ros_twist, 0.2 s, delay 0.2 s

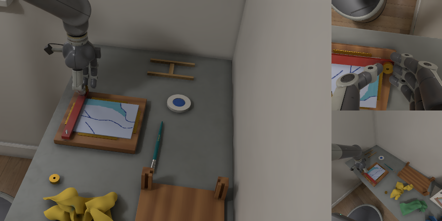R 556 131 63, 0 0 -100, 35 94 0, 21, tips 0 -21 175, 30 16 176, 0 24 179, -30 18 176. Base. Camera 474 -864 905, 26 67 -69, 95 -30 6

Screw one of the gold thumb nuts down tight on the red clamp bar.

twist: {linear: {x: 0.001, y: 0.005, z: 0.000}, angular: {x: 0.00, y: 0.00, z: -2.03}}
gripper: {position: 0.006}
thumb: {thumb_x: 0.000, thumb_y: -0.005, thumb_z: 0.000}
index: {index_x: 0.000, index_y: 0.000, index_z: 0.000}
middle: {middle_x: 0.000, middle_y: 0.000, middle_z: 0.000}
ring: {ring_x: 0.000, ring_y: 0.000, ring_z: 0.000}
cmd_vel: {linear: {x: 0.000, y: 0.000}, angular: {z: 0.00}}
